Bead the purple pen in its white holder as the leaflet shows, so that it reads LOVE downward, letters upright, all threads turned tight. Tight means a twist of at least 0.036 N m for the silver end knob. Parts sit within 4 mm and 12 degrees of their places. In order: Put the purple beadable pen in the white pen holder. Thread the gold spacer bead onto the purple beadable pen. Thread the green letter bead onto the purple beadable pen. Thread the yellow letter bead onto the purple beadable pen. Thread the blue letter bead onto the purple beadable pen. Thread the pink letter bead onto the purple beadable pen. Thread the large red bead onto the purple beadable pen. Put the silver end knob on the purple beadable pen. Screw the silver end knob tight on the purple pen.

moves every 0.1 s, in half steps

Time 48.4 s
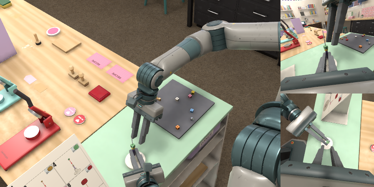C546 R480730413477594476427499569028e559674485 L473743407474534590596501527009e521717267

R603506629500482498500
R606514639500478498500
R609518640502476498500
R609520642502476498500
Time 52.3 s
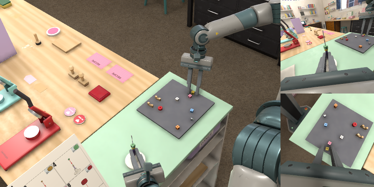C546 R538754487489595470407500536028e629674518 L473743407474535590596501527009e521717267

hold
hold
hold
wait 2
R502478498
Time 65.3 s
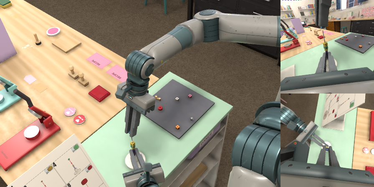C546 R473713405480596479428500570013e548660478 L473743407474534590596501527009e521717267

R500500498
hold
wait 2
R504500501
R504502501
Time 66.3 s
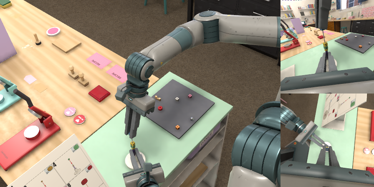C546 R473715405479595478428500570013e548660478 L473743407474534590596501527009e521717267

R502506500
R502506500
R502506502
hold
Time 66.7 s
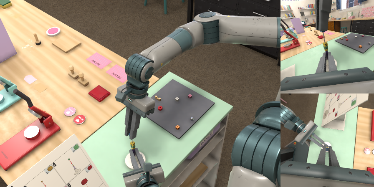C546 R473716405479595478428500570013e548661478 L473743407474534590596501527009e521717267

hold
R502500500
R502500500
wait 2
R504514499
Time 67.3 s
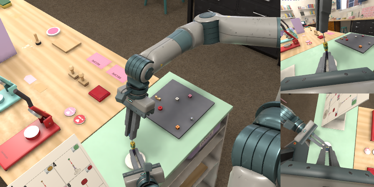C546 R473717405479595478428500570013e548662478 L473743407474534590596501527009e521717267

R504530499
R502542502
R502544502
R502536500
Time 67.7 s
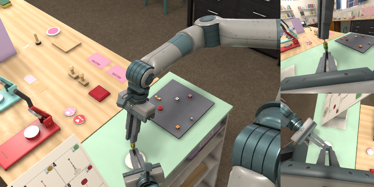C546 R473723405480595478428500570013e549665477 L473743407474535590596501527009e521717267

R502528500
hold
hold
hold
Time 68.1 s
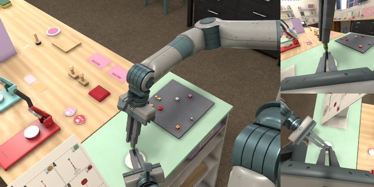C546 R473726405479595478428500570013e550667477 L473743407474534590596501527009e521717267

R502500502500500502515
hold
hold
R504498499500500500500
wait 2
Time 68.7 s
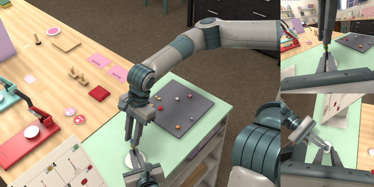C546 R473726405479595478428500570028e550667477 L473743407474534590596501527009e521717267

R516494514
R530488530
R555486559
R574486584
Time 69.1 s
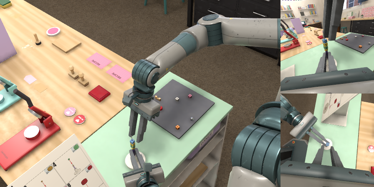C546 R478725411479595479428500570028e553667481 L473743407474534590596501527009e521717267

R592498608
R600512623500502500500
R605524629
R605528633
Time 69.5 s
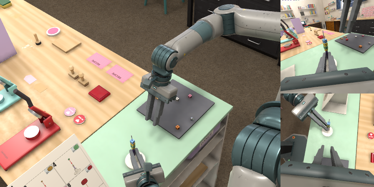C546 R494727430478595479429499570028e570668498 L473743407474535590596501527009e521717267

R605528633498502500500
R605528633
R608528634
R605530633
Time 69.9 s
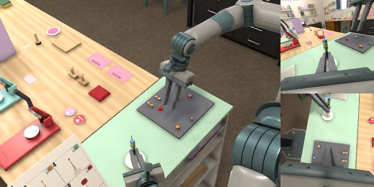C546 R511731451477595478429499571028e594670512 L473743407474535590596501527009e521717267

R605536631500502498500e649494552
R601542627e643492541
R593546618
R583546605500502500500
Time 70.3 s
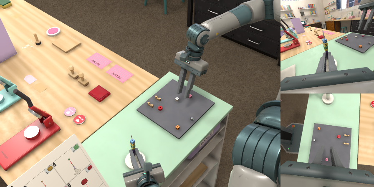C546 R527738472478595478430500571028e617669519 L473743407474535590596501527009e521717267

R569542587
R554536569
R537528551
R525518533
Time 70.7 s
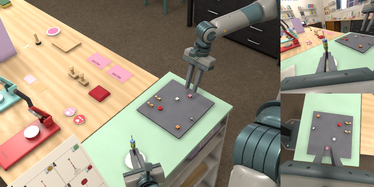C546 R535744483477595478430500572028e631669520 L473743407474535590596501527009e521717267

R515510518
hold
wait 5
R500500498
hold
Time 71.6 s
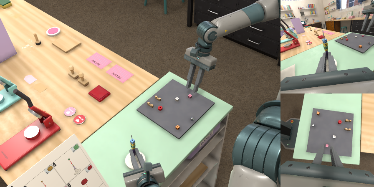C546 R536745484477595478430500572028e633669520 L473743407474535590596501527009e521717267

hold
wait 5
R497512494
R493528491
R490540487
